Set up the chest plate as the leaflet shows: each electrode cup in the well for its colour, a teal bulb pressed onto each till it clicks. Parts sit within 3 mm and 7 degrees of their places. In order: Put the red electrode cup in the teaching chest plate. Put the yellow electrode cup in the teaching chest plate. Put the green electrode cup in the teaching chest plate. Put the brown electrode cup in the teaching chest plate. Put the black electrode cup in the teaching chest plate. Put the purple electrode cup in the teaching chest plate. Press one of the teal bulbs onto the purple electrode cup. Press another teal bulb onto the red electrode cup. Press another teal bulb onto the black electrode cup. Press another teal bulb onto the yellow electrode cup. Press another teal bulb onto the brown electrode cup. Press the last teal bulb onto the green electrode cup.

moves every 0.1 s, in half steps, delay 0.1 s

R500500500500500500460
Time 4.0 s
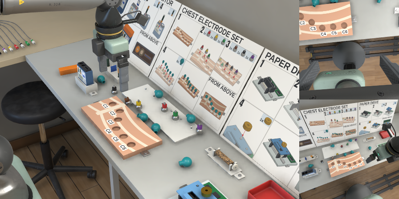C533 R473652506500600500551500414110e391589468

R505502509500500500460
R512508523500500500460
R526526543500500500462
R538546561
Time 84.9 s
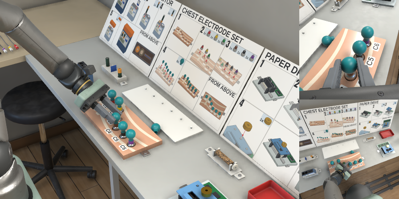C533 R471704535572556459451500413027e390602517

R500510500
hold
R500502500
hold
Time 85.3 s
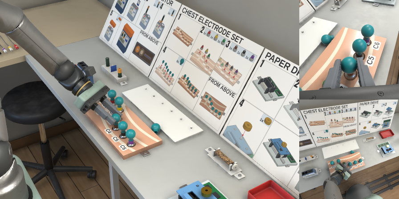C533 R471705535572555459451500413027e390602518

hold
R500502500500500500511
hold
R500500500
hold
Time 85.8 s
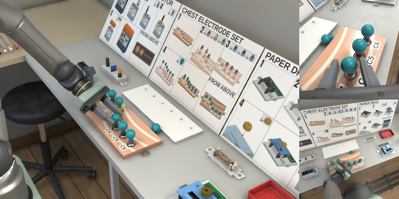C533 R471706536573555459451500413038e390603518

R496492502500498500500
R493478504503496501500
R498468505506484506500
R511468508508466514500
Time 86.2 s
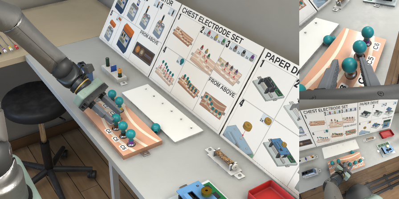C533 R470702536573557462454501411038e390601515

R523478508512452521500
R531490506511448524500
R533498502509446525500
R530504502506446524500
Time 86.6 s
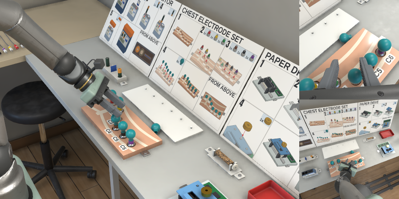C533 R475698538571570494488503401038e396592493

R525504500504452523500
R520504503502462520500
R515502503500470513500
R512502500499476510500
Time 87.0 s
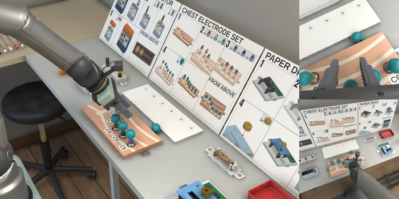C533 R480699538557580518521506402038e401590481

R509502500499482510500
R507502501498484508500
R505502502498484505500
R504502500498486505500
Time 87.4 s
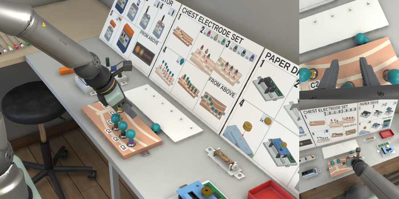C533 R482699538548584524534507406038e402590480

R506502499498486508500
R506502499498486508500
R507502501499484507500
R507502501498480508500
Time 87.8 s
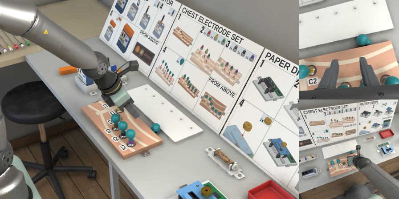C533 R484700538541587528544508410038e404590481

R510504501496474509500
R513504502495468512500
R519506501491460516500
R522506499488452520500
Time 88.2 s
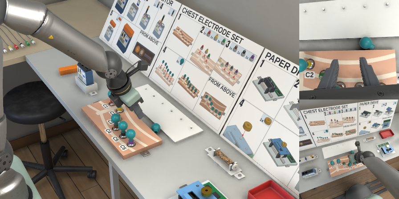C533 R487701538527591532561509421038e408591484

R525508500486446521500
R527508499483444519500
R529508498481444515500
R529510498481444515500
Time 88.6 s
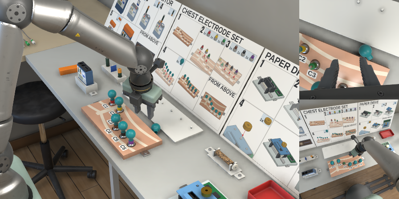C533 R492702538501597526586513451038e420596493

R530512497480446513500e556538552
R532514496478448510500
R526514497481456506500
R520516498486470503500
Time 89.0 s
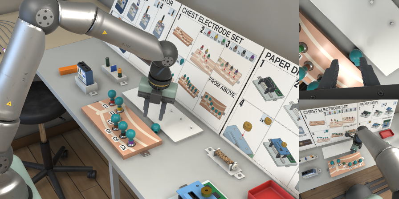C533 R499705537484598507598517487038e432604504

R509510500492484502500
R503504501
R502500499
hold
hold
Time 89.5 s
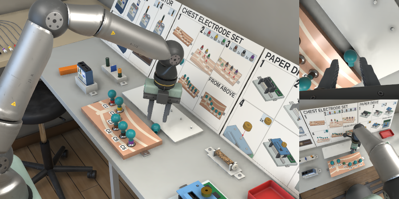C533 R501707537482598500598518497038e437608507

R497518499500498500500
R497536499500494500500
R497536499
R496526497500498500500
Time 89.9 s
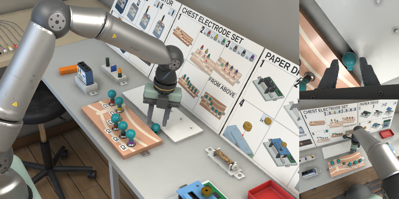C533 R501712537482598500598518500038e438609508

R499514498
hold
R500500500
hold
R500500500500500500486
hold
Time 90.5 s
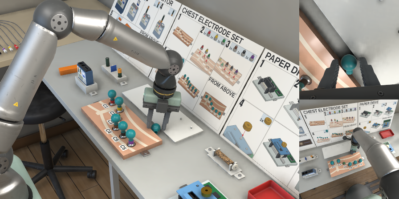C533 R500714537482598500598518500038e439610509

hold
hold
R500498500502498499500
R501486502504496498500
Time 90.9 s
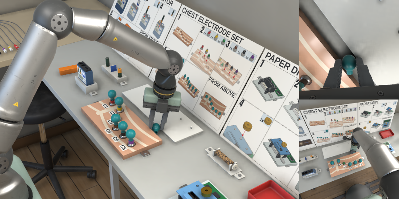C533 R501714537482598500598518500025e439610509

R504476503507490496500
R515476510517476493500
R527482520526462493500
R533490523533456493500
